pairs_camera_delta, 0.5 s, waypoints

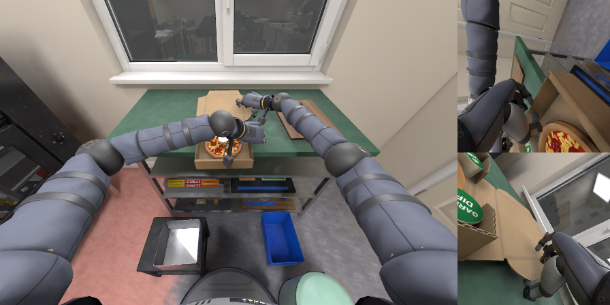R 81 -211 772, -16 17 97, -79 -61 -3, 38, tips 15 10 114, 15 84 115, 6 44 74, -10 40 66, -21 39 60. L 86 -41 609, 0 11 99, -100 -1 1, 7, tips 17 -32 106, 18 -63 108, 6 -43 74, -10 -40 66, -21 -40 59. Base. Head 0 46. Camera 442, 0 -70 -72

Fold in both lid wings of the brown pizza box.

R: position x=-1 y=-1 z=-1 rotation rx=+0.0 ry=+0.1 rz=+0.0 grip=-1 thumb thumb_x=+0 thumb_y=+0 thumb_z=+1 index index_x=+0 index_y=+0 index_z=+0 middle middle_x=+0 middle_y=+0 middle_z=-1 ring ring_x=+0 ring_y=+1 ring_z=+0 little little_x=+0 little_y=+0 little_z=+0 | L: position x=+0 y=+0 z=+0 rotation rx=+0.0 ry=+0.3 rz=-0.4 grip=+1 thumb thumb_x=+0 thumb_y=+0 thumb_z=+1 index index_x=+0 index_y=-1 index_z=+0 middle middle_x=+0 middle_y=+0 middle_z=+0 ring ring_x=+0 ring_y=+0 ring_z=+0 little little_x=+0 little_y=+0 little_z=+0 | base forward=+0 left=+0 turn_left=+0.1
